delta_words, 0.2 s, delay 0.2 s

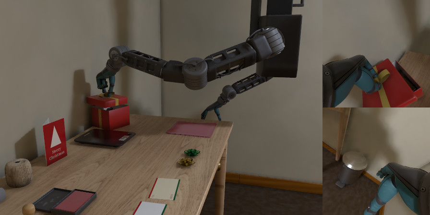R 324 598 2023, 0 100 0, -95 0 30, 96, tips 15 -12 123, 21 106 124, 4 106 125, -13 107 122. L -260 298 1479, -4 100 1, 77 4 -64, 4, tips 15 -33 124, 16 -60 125, 6 -45 63, -10 -43 55. Base. Camera 1222, 0 24 97, 100 1 0

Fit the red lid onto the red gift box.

R right 0 L right 23 down 6 away 31 ccw 1 tipleft 8 close 4t501491497i501509497m500500500r500501500
